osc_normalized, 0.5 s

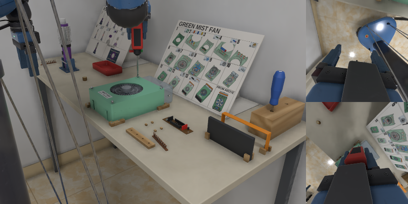R 566 -28 239, 23 13 -97, 47 -88 -1, 46. L 274 229 167, 0 0 -100, -52 -85 0, 94. Base. Camera -393 -468 451, 84 33 -42, 36 -93 0

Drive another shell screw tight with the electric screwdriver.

[-0.001, 0.002, -0.025, 0.000, 0.000, 0.000, 0.41, 0.000, 0.000, 0.000, 0.000, 0.000, 0.000, -1.00, 0.000, 0.000, 0.000]
